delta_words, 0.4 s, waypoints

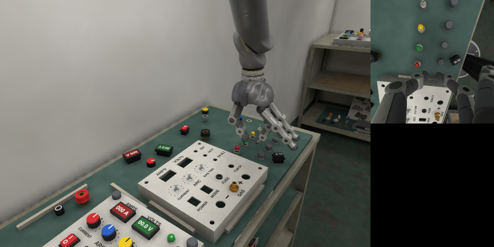R 179 402 650, 5 100 -4, 83 -6 -55, 14, tips 0 -20 176, 30 118 163, 0 17 178, -30 125 157. Base. Camera 501, -2 48 88, 100 5 0

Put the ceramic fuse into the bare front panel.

R right 68 down 21 away 150 tipaway 1 ccw 13 open 1t500500499i500506494m500500500r500500500 B500500500
